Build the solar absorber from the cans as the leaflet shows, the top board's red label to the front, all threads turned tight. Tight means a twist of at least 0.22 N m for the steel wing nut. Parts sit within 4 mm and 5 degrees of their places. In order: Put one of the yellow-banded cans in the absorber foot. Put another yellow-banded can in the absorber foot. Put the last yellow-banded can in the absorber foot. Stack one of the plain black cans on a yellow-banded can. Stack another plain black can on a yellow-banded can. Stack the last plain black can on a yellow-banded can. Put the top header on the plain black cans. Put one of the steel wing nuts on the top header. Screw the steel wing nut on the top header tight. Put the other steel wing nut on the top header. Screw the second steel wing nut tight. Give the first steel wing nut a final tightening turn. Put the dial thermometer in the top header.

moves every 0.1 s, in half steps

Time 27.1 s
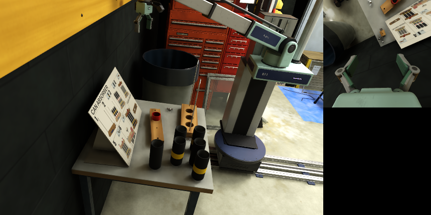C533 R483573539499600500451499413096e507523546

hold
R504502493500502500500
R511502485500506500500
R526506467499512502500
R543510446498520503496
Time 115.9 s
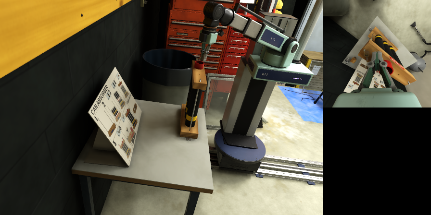C533 R563596522500600500563500423000e584546534

R500522500
R500514500
hold
hold
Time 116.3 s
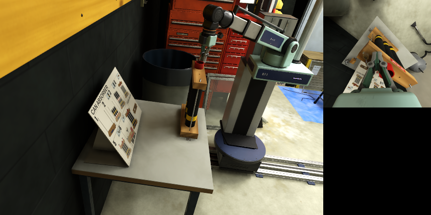C533 R563598522500600500563500423000e584548534

hold
hold
R476500493500484500500
R452500491500468500500
R435500504501454498500
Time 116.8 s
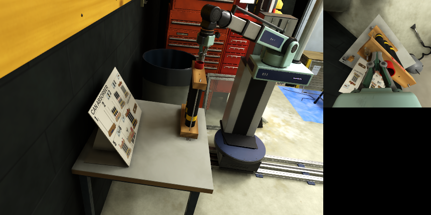C533 R559598521500600500571500429000e582548533

R437500526501450498500
R457500551500448500500
R478500566500448500500
R512500567500448500500
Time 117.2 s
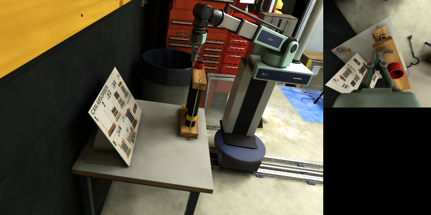C533 R552598528500600500588500453000e574548538

R540498558500448500500
R561500535500448500500
R568500507500448500500
R562502473500448500500
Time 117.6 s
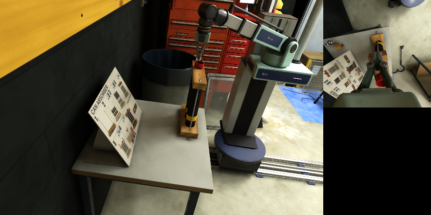C533 R559598534500600500597500477000e581549544

R548500449500448500500
R519500435500448500500
R489500431500450500500
R460500445500448500500
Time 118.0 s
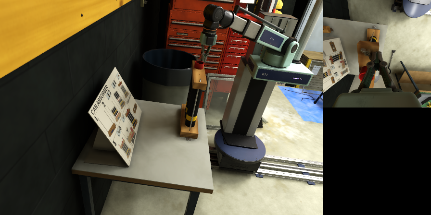C533 R564598524500600500600500509000e586549537

R441500466500450500500
R432500498500448500500
R436500523500448500500
R455500550500448500500
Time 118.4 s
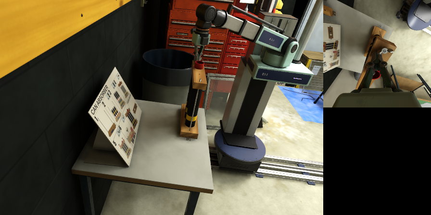C533 R555598522500600500594500534000e576548534

R480500567500448500500
R512500567500450500500
R539500557500448500500
R560500532500448500500
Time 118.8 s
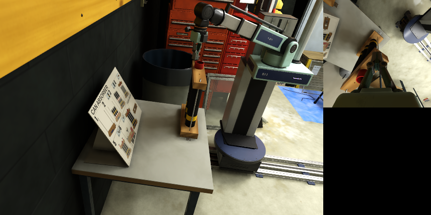C533 R555598533500600500578500563000e576548542

R569500508500448500500
R562500473500448500500
R546500448500448500500
R517500434500448500500
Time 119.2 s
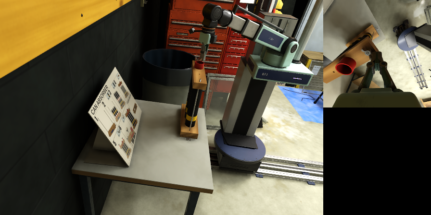C533 R565598530500600500556500583000e585549542

R488500433500450500500
R459500446500450500500
R441500466500448500500
R433500496500448500500
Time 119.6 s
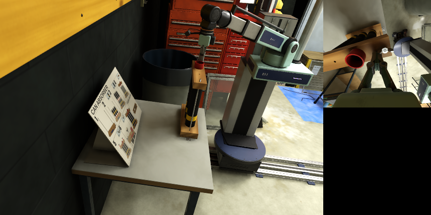C533 R559598521500600500530500595000e581548533

R437500526500448500500
R455500550500448500500
R480500567500448500500
R515500566500448500500
